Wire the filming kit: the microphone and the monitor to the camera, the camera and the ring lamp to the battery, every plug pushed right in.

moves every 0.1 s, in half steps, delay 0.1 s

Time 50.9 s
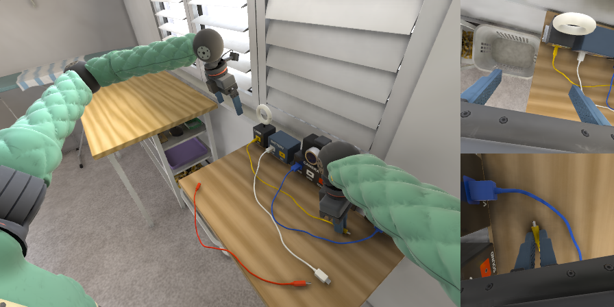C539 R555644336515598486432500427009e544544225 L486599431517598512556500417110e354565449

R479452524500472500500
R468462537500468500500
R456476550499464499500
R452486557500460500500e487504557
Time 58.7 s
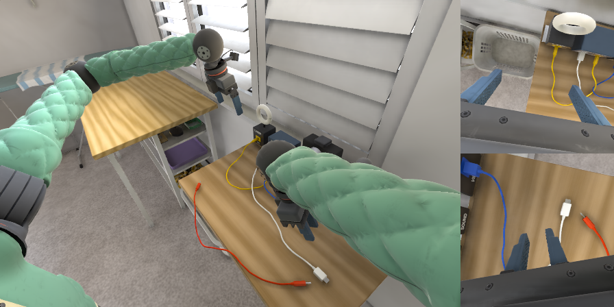C539 R533632324536591480451501413028e538527225 L486599431517598512556500417110e354565449

R507512424496536496500
R502524439496534496500
R501530456496532496500
R498524474496524496500
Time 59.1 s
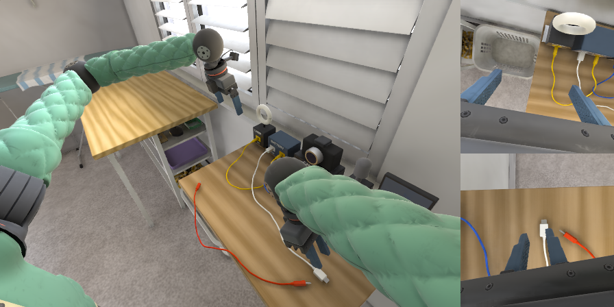C539 R535636311533589469431500428028e540527218 L486599431517598512556500417110e354565449

R499516484497516497500
hold
hold
hold
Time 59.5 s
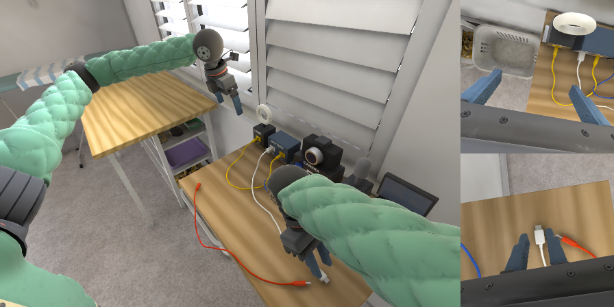C539 R535639308531588464424500435028e540529219 L486599431517598512556500417110e354565449

hold
R497506500500506500500
R496516501501510501500e503518521
R494524503500510503500
R494524500500508500500
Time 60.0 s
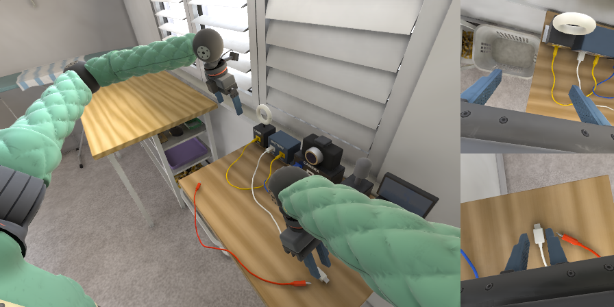C539 R534641309529588463421500439028e540530220 L486599431517598512556500417110e354565449

R496520498500504500500
R497512497
hold
hold
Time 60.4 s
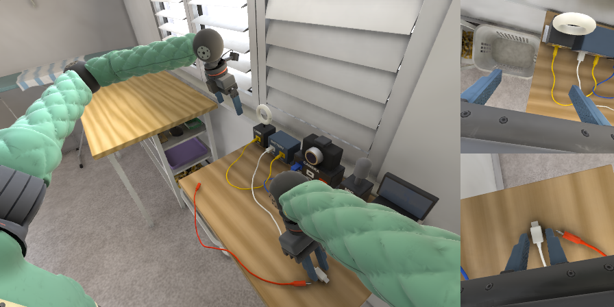C539 R534645309527588462420500441028e541533222 L486599431517598512556500417110e354565449

hold
R499498499500500500472
hold
hold
hold
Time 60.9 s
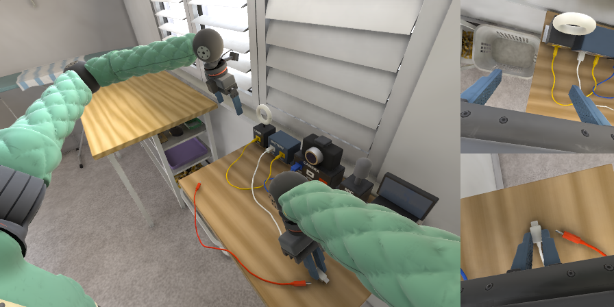C539 R534646309527588462420499441015e541533222 L486599431517598512556500417110e354565449

R500498497
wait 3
R500490500500496500500
R500480503500492500500
R498462507501486499500
R498450513501480499500
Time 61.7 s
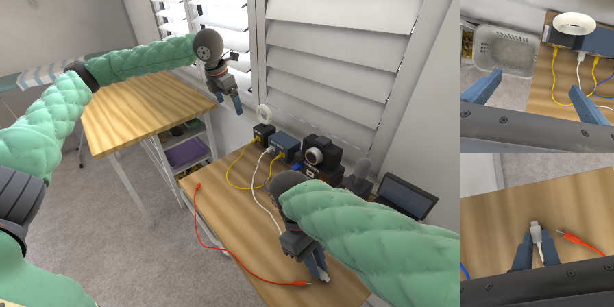C539 R534644309528588463421499439015e541532222 L486599431517598512556500417110e354565449

R499450525500472500500
R501464537500466500500
R502478550500462500500
R501486558500460500500e492500539
